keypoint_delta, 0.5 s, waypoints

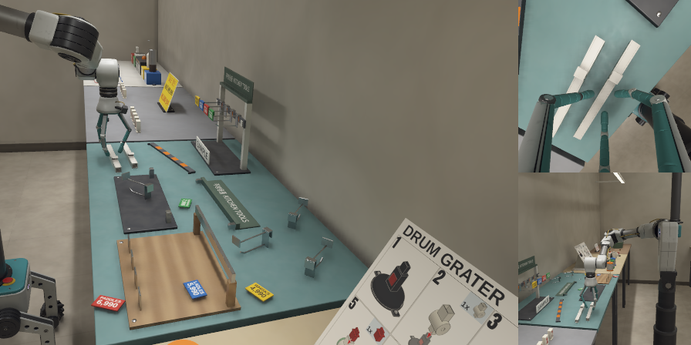R -496 551 1492, 0 100 0, -90 0 -44, 46, tips 0 -30 199, 25 14 199, -26 14 200. Base. Camera 589, 3 37 93, 100 -9 0

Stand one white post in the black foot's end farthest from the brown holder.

R501526500494500498502500502t500500500i500500500m500500500 B500501500
